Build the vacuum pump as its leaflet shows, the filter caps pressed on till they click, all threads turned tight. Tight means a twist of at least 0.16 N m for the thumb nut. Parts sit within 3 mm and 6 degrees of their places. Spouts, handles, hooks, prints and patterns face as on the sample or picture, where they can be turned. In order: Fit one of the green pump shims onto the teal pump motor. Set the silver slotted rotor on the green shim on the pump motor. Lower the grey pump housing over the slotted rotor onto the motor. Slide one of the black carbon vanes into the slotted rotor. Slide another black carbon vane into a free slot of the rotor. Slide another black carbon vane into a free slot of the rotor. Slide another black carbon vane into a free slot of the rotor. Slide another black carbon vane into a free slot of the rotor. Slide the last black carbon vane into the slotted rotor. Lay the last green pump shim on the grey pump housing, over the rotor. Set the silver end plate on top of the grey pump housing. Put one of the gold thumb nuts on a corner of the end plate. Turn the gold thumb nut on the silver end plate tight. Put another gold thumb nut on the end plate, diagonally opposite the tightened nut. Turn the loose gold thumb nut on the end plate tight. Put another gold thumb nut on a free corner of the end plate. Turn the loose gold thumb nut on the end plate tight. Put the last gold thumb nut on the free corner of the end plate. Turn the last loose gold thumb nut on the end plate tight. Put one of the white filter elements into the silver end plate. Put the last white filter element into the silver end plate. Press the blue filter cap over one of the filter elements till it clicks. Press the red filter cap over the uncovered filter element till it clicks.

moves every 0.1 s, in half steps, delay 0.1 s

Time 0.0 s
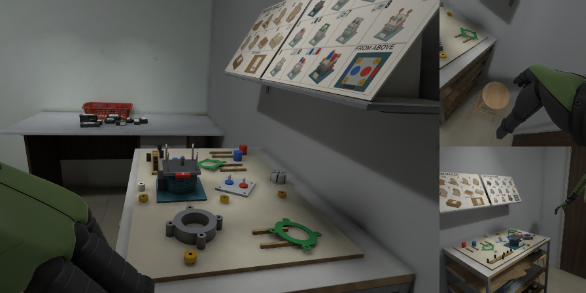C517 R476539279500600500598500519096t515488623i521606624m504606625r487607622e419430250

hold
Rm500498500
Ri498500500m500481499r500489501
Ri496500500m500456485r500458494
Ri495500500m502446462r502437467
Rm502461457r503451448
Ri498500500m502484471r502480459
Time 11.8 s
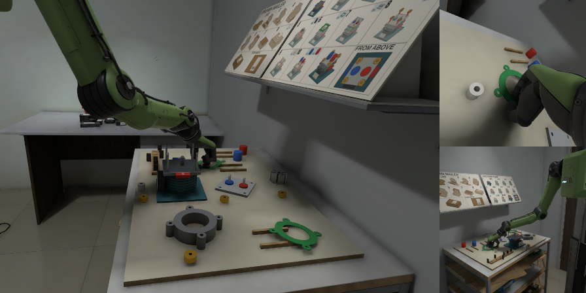C517 R493590472512599496561496579004t517532607i518558609m506543574r490541566e445518391

Rm500500497r500500497
hold
Rm500500497r500500497
Rm500500497
Rr500500498
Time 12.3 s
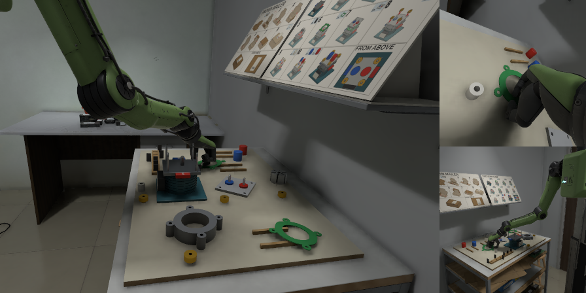C517 R493590472512599496561496579004t517533607i518558608m506544570r490541562e445518391

R500496500
R500470500500502498500
R500448500500504498500
R498462500t500504497i501495498m500500499r500501499
hold
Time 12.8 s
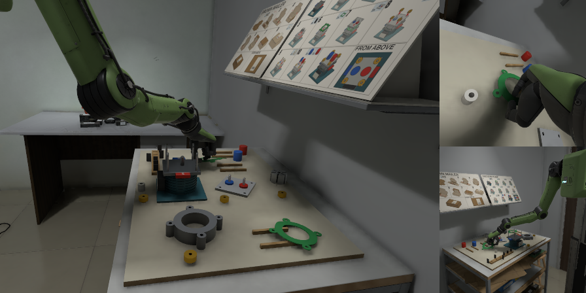C517 R493582472513599496562496578004t518533607i519558608m506544569r490541561e446518388

Rt500505497i501494497m500500498r500501498
R500500502
R500498500t500506496i501492496m500501498r500500498
R500488500e500490500
R500474500t501508496i502491496m500501498r500501498e500474500
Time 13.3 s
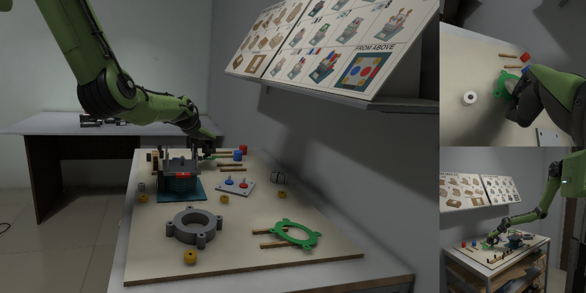C517 R493581472513599495562496578004t517533606i518559608m506544566r490542558e446517388

R500462500e500462500
R500462500t501508495i502491495m500500498e500458502
R500470498e500466502
R500486500
hold
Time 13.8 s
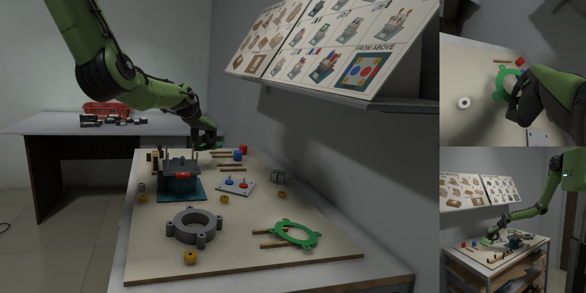C517 R493573472513599495562496578004t517533607i520558608m506545564r490543557e446508388

hold
hold
hold
R497486473506496497500t501509495m500500499r500500499
R498472447513492491500
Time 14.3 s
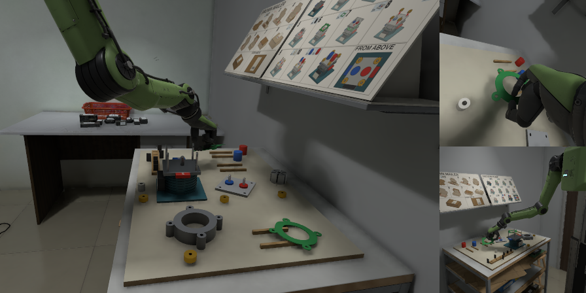C517 R492571469515599499561492579004t517533607i520558608m506545563r490543556e447508384

R508456426519490490500
R517442417521486490500
R521434418519480492500
R522432426513474495500
R514444433504468500500
